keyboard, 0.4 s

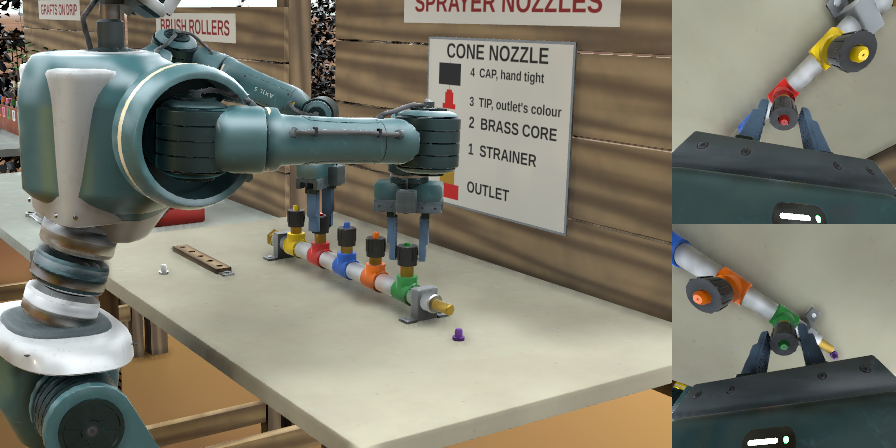R 122 397 1607, 0 100 1, 98 0 -19, 38. L -28 398 1848, 1 100 1, 46 -1 89, 43. Base. Camera 499, 0 21 98, 100 0 0

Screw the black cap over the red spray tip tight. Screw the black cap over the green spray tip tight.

R> x38 L> x43
